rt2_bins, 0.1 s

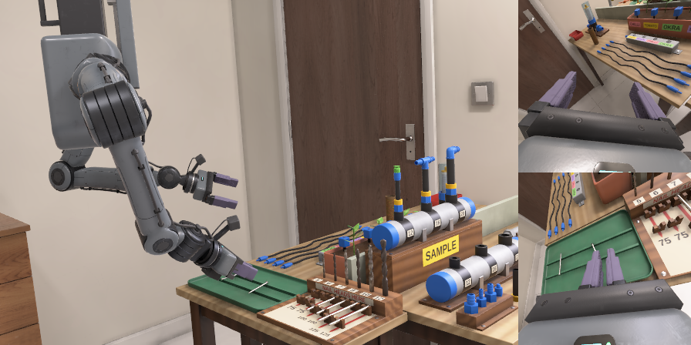R 331 -302 861, 70 45 -56, 39 -89 -24, 12. L 375 181 957, 94 -1 -35, -19 -85 -50, 94. Base. Camera 143 -1583 1294, 18 97 -15, 98 -19 -7

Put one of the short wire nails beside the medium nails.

0 125 132 125 117 121 146 222 128 128 128 128 128 128 0 128 128 128
